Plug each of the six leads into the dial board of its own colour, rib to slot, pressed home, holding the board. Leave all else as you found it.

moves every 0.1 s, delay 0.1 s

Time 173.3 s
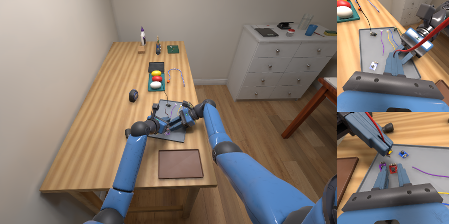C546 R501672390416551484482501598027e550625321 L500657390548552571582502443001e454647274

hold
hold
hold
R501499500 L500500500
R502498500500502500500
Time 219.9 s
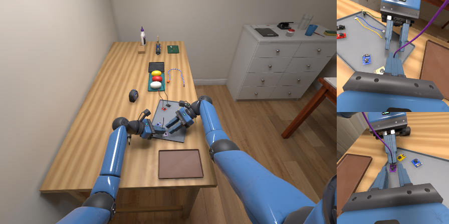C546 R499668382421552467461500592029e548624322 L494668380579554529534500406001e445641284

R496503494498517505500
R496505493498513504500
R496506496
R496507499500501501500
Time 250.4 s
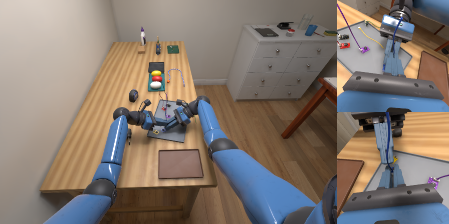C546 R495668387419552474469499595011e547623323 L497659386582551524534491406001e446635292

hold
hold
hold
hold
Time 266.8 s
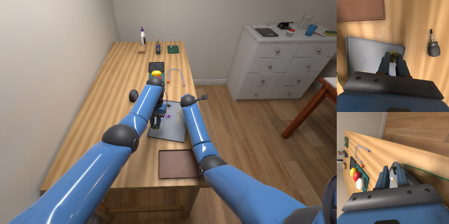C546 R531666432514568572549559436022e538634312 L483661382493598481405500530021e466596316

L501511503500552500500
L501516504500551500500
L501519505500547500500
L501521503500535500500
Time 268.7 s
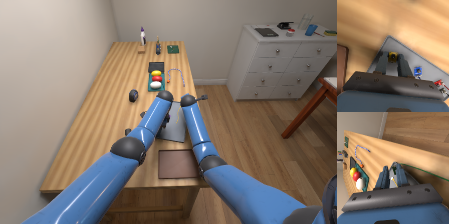C546 R531666432514568572549559436022e538634312 L484675384480598497482499598030e470604311

L500495500
R500497500 L502489499500499500500
R500494500 L504483499500497498500
R498491500500496495500 L508485495498490493500
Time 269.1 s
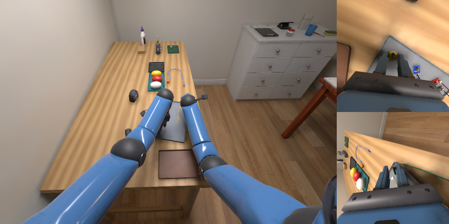C546 R531666432514568572549559436022e538634312 L484671384480598497481499598030e470605311

R493490501499491487500 L512494489495480485500
R487492503499485478500 L516500485491471478500
R482497505498479471500 L519502482487464473500
R481503505498476468500 L520496483483461471500
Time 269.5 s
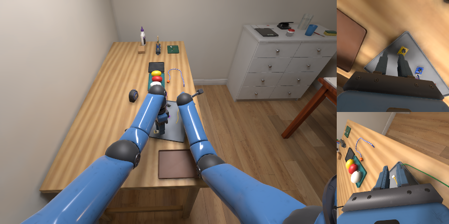C546 R527662434517565574573542446022e536633312 L490669379509598485451517585030e466608311

R481509505498477468500 L520488484479461471500
R486512503499481474500 L517479487475463471500
R490511502499488484500 L512471489472466470500
R495508501499494492500 L505462491469469469500
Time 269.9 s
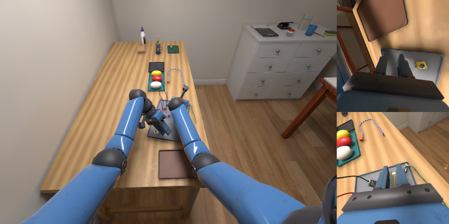C546 R520666435520559578596504472022e532631313 L498662373560576475432565535030e455616308

R498503500500497497500 L497455492466472469500
L487449493464477468500
L476444493463483467500
L466444492464489467500
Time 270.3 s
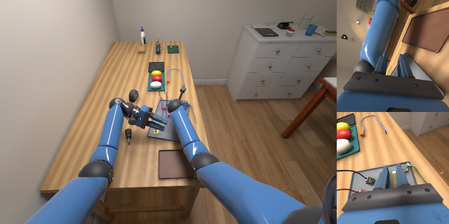C546 R520668436520558579597499476022e531631313 L495642369594527479468590471030e443624303

L458446490466494467500
L452451488470499468500
L449457486474503470500
L453466487480505475500
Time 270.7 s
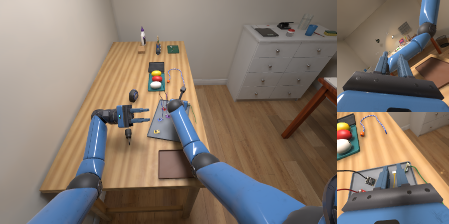C546 R520668436520558579597499476022e531631313 L476619365595472486510570430030e434631295

L464477489487504482500
L478487493492503489500
L491495497
hold
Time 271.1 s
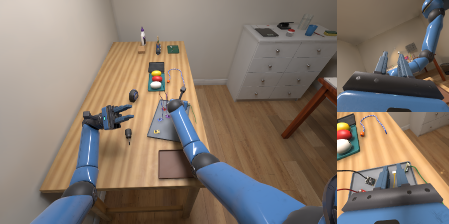C546 R520668436520558579597499476022e531631313 L463611361585449488520553418030e431635290

L500500500500500499500
hold
hold
R500503502501501500495
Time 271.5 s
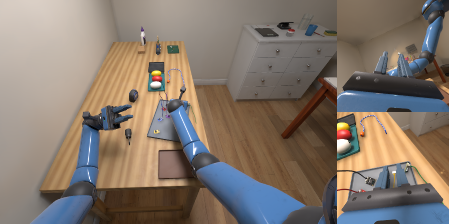C546 R520668436520558579597499476022e531631313 L463611361585448488521553417030e431635290

R500507504502501500500
R500508503
R501507501
R501505500
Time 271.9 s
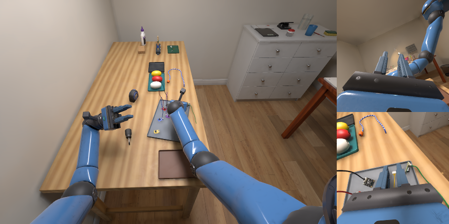C546 R520671437521557579597500475020e531630314 L463611361585448488521553417030e431635290

R500503500
hold
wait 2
R501500499500500500491
hold
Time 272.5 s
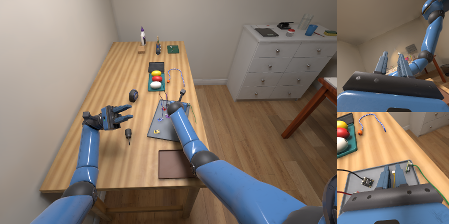C546 R520672437521557580597500475017e531630314 L463611361585448488521553418030e431635290

hold
R500499500
hold
hold
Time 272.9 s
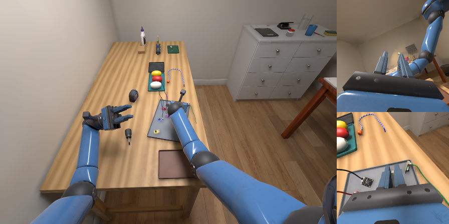C546 R520672437521557579597500475011e531630314 L463611361585448488521553418030e431635290

hold
R500499500500500500496
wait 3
R500494500 L500499500500500500497
R500485500 L500499500500500500497
R500472499500501501500
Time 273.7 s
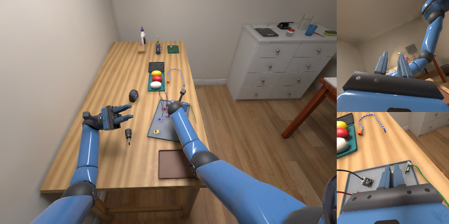C546 R520671437521557580597500475011e531630314 L463611361585448488521553417030e431635290

R499460497500502503500
R495454490499504511500
R490453481497506520500
R484456470495508528500
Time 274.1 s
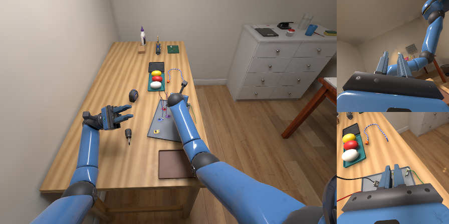C546 R519655435518559579596507472011e531631313 L463611361585448488521553417027e431635290

R479459462493509535500
R476462458491509538500
R474464457489507538500
R472467456487505538500
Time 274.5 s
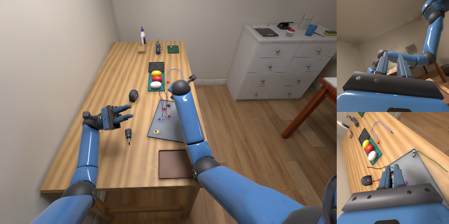C546 R510637419496570572577548458011e533634310 L463611361585448488521553417027e431635290

R471469455485503537500
R469472453483500536500
R467475451481497534500
R466478450479493532500
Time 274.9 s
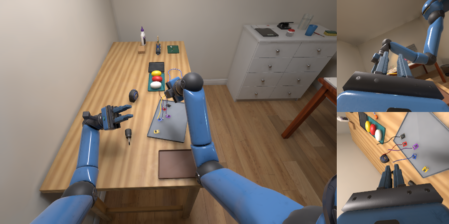C546 R497623399459571558540571442011e536636308 L463611361585448488521553417027e431635290

R464480449478490529500
R464484449478488525500
R466488451479486521500
R473492460483488515500
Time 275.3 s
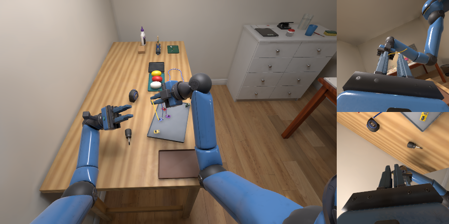C546 R482614377425559529520563424011e538638306 L463611361585448488521553417027e431635290

R482495473488491510500
R491498486494495505500
R497500496498498502500
hold
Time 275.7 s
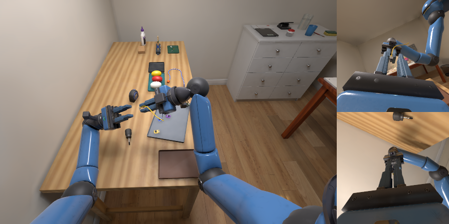C546 R473612365413549509521552417011e537639304 L463611361585448488521553417027e431635290

R500500500
hold
hold
L507498500500501499497
L514496501499501498491
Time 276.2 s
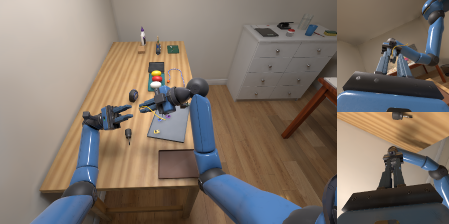C546 R473612364413549508521551417011e537639304 L463611361585448488521553417027e431635290

L515494500499500498500
L511495499
L507496499
L505498500
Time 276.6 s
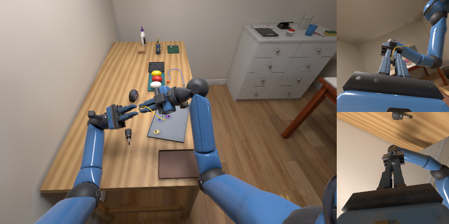C546 R473612364413549508521551417011e537639304 L468609361583446488521551417018e433636289

hold
hold
L500499500
hold
hold
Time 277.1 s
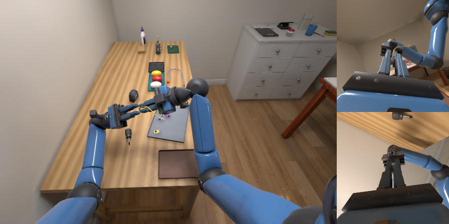C546 R473612364413549508521551417011e537639304 L470608361583446488521551417018e434636289

hold
L500500500500500500489
hold
hold
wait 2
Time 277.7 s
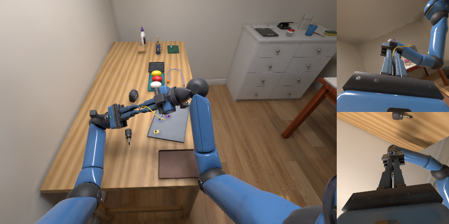C546 R473612364413549508521551417011e537639304 L470608361583446488521551417011e434636289

hold
hold
hold
R500500500500500500511
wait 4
R500499499
R503499500
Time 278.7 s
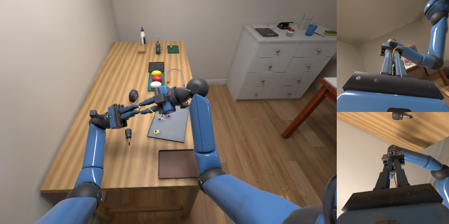C546 R473612365413549508521551417022e537639304 L470608361583446488521551417011e434636289

R507499501
R511498502499500500500
R515497503496501500500
R513498504488502501506
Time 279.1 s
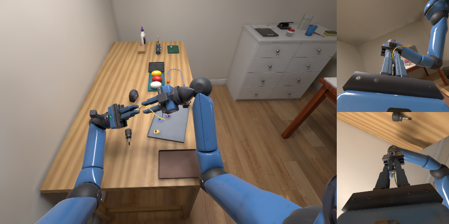C546 R477611365413549508521550416022e539639305 L470608361583446488521551417011e434636289

R507501504475504503500
R501502504464506503500
R497502504456507502500
R495501505452507501500
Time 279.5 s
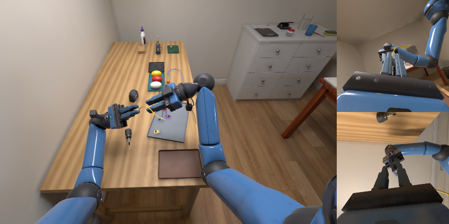C546 R479612367411546493513510401028e541636309 L470608361583446488521551417011e434636289

R495500505451507500500
R496499505451506498500
R496498506451505496500
R495497506451504495500 L499499502502498503500
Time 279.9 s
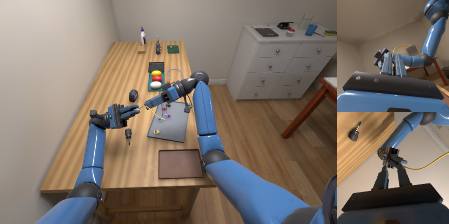C546 R477612369410533471503439421028e540631315 L470608361583446488521551417011e434636289

R495497507452503494500 L497499508506493508500
R495496508452502493500 L493500517511486515500
R495496509451501492500 L489501525515479522500
R495496510452499491500 L488501526516478523500
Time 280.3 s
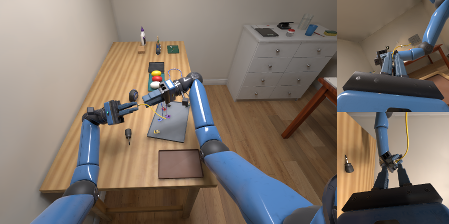C546 R475610373411513457493402484028e539624321 L467608367592462496524565428011e432635291

R495496511453497491500 L489500521513483518500
R496497510460497492500 L493500513508489511500
R498498507471498494500
R499498504482499497500 L500500501
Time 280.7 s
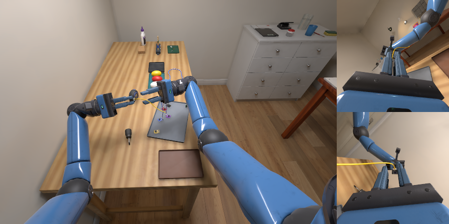C546 R473609377413493451480413546028e537616327 L464609375598484513521581445011e428633291

hold
hold
hold
R500500500
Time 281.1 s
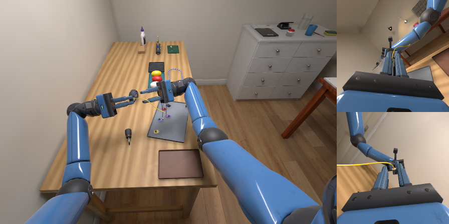C546 R473608378413489451479419555028e537615328 L463609375598483513521581445011e427633291

hold
hold
hold
R493498495500500499496
R487497492500501499490
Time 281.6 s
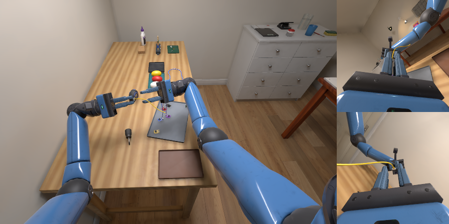C546 R472608378413490451479419555028e537615328 L463609375598483513521581445011e427633291

R486498492
R489500494
R492500497
R495500498
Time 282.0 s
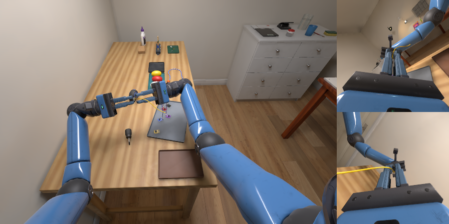C546 R467608375413490452479419555018e535618325 L464609375598483513521581445011e428633292

hold
R499500500
hold
hold
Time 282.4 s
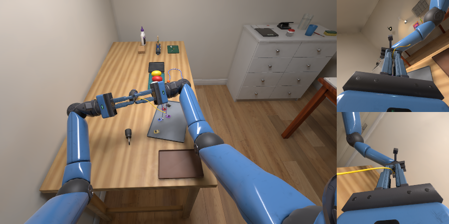C546 R466608375413490452479419555018e534618325 L464609375598483513521581445011e427633291

R501499500500500500489
hold
hold
R500500499
hold
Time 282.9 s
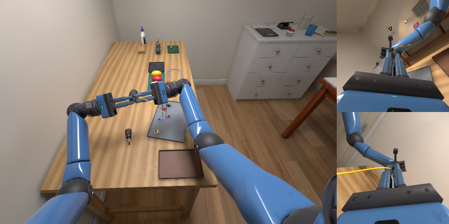C546 R466608375413490452479419555011e534618325 L463609375598483513521581445011e427633291

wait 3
L500500499500500500511
hold
hold
L501499500
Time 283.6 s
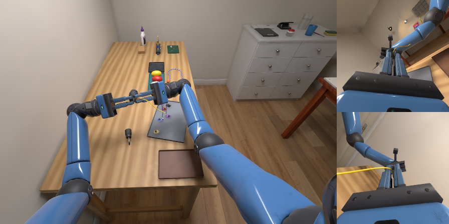C546 R466608375413490452479419555011e534618325 L463609375598483513521581445019e427634291

hold
hold
L497500499
L493501499
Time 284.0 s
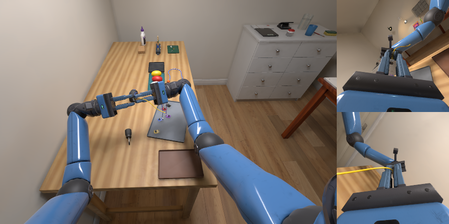C546 R466608375413490452479419555011e534618325 L464609375598483513521581445022e427634291

L489504499499500501514
L487508500496500502500
R502504501498501497500 L492519502488500506500
R506513502495502492500 L503533504477500511500
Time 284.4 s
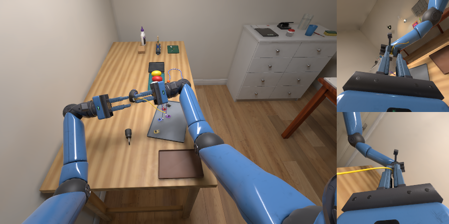C546 R466608375413490452478420555011e534618325 L459612375598487514519578441022e426633291

R511527504491504485500 L513546507467498516500
R517541506486508478500 L519554508460496520500
R521549508483511473500 L521558509459492521500
R522552509482512472500 L522559510461489521500
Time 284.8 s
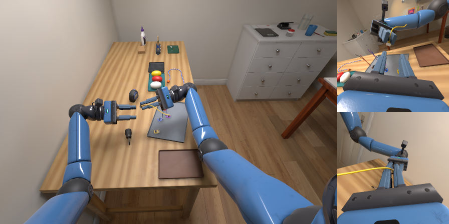C546 R472623377408507461465438571010e538623322 L465633378597520516507540409036e428633292

R522553510482514473500 L521555508468488518500
R521554510482516474500 L520545507478490514500
R520554509482517475500 L517532505487494509500
R519552509484517477500 L513518503
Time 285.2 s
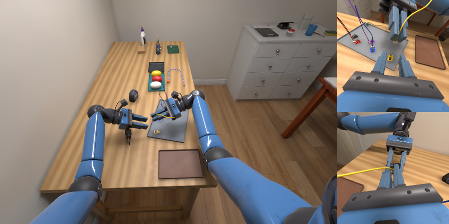C546 R481646382410535475466477591010e542629317 L474655381586550515516502401036e434633293

R513546507487514481500 L508509501
R504536503492509488500
R497524500497505494500
R496513499499502497500
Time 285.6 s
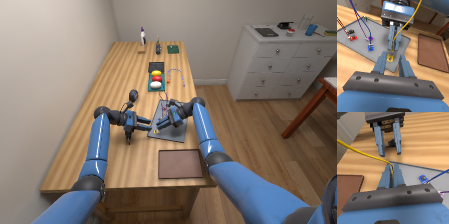C546 R485665384416552483480500598011e543632314 L477659382585551515517500402036e437633294

R498505499
R499501500
hold
hold
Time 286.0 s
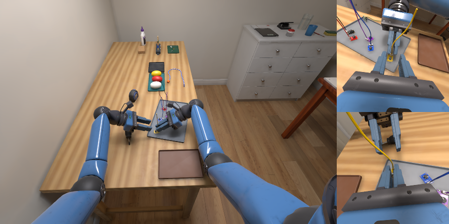C546 R485668384417554484481501598011e543632314 L477659382585551515517500402036e437633294

hold
hold
hold
hold
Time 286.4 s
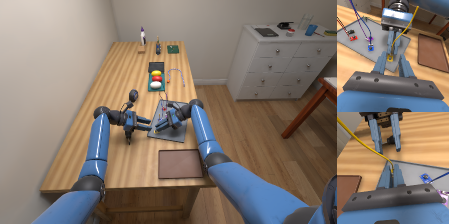C546 R484668384417554484481501598011e543632314 L477659382585551515517500402036e437633294

hold
hold
L501500500500500500488
R502500499501501500500 L506500501502500501500
R503500499 L511499503504500501500
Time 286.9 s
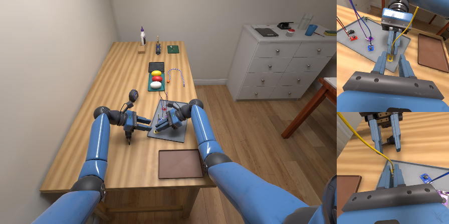C546 R484667384417553484481501598011e543632314 L477659382585551515517500402036e437633294

R502500500501501500500 L513499503505500501500
L512499503505500501500
R500502499 L511500503504500501500
L510500503504500501500
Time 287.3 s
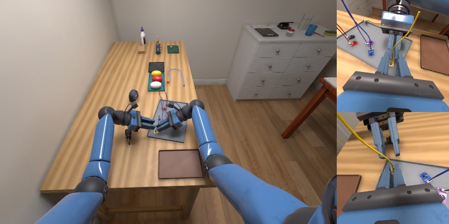C546 R485668384417554486482499598011e543633313 L482659383584552518517507402024e439634293

R500502500 L508499503503500500500
R500502500 L506499502502500500500
L504499501
L502500500501499500500
